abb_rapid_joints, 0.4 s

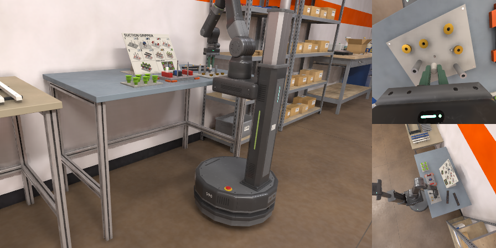R joints 9 31 114 0 35 9, 392 -118 920, 0 0 -100, 31 95 0, 16. Torso joints 491. Base. Camera -880 1415 1153, 66 -68 -33, -70 -71 5
MoveAbsJ [8.9,30.8,113.7,0.1,35.3,9.2], vmax, fine, tool0;
g_MoveTo 16.4;
Set_torso [490.5];
Set_base [0.0,0.0,0.0];

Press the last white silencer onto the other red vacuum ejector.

MoveAbsJ [-1.9,26.8,115.2,0.1,37.9,19.5], vmax, fine, tool0;
g_MoveTo 0.0;
Set_base [-0.1,0.0,0.0];
